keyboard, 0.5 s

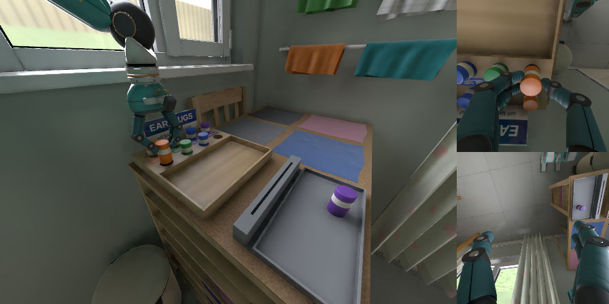R 418 -188 -60, 0 100 0, -70 0 72, 126, tips 0 -75 146, 12 74 147, -12 74 147. L -171 189 343, -1 100 0, -63 0 -77, 26, tips 0 21 145, 12 -21 146, -12 -23 147. Base. Head 46 31. Camera 277, 0 52 85, 100 0 0

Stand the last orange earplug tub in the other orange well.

L> f3 l1 x15
